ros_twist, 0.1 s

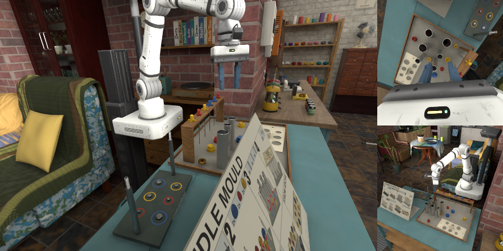R 541 -222 292, 5 -8 -100, -86 -51 0, 39. Base. Camera 667 -841 416, -38 84 -39, 92 40 -5

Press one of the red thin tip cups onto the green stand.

twist: {linear: {x: 0.050, y: -0.034, z: -0.017}, angular: {x: -0.07, y: -0.06, z: -0.72}}
gripper: {position: 0.039}
cmd_vel: {linear: {x: 0.000, y: 0.000}, angular: {z: 0.00}}
